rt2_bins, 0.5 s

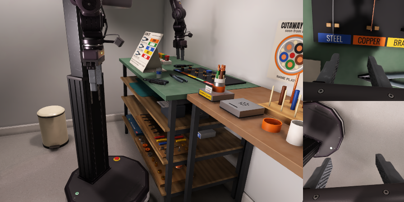R 229 -284 983, 0 0 -100, 50 -87 0, 75. L 213 571 961, 7 8 -99, 77 -64 0, 48. Base. Camera 731 -816 1187, -44 83 -35, 88 48 2

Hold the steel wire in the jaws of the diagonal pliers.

0 128 129 128 128 128 128 82 130 192 124 111 141 131 143 128 128 128
